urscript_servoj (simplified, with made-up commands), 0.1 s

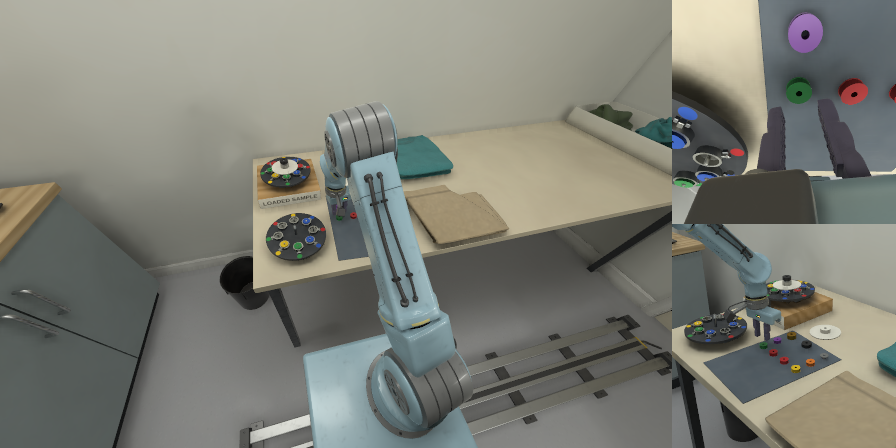R joints -12 40 -12 97 -2 51 -29, 597 33 48, 0 0 -100, 17 -99 0, 28. Torso joints 452. Camera 17 167 638, 65 -15 -74, -23 -97 0
servoj([-0.2063, 0.7017, -0.2135, 1.7004, -0.0296, 0.8827, -0.5072])
rq_move(155)
set_torso([0.452])

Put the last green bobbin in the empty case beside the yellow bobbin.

servoj([-0.2013, 0.7176, -0.2093, 1.7064, -0.0169, 0.8521, -0.5027])
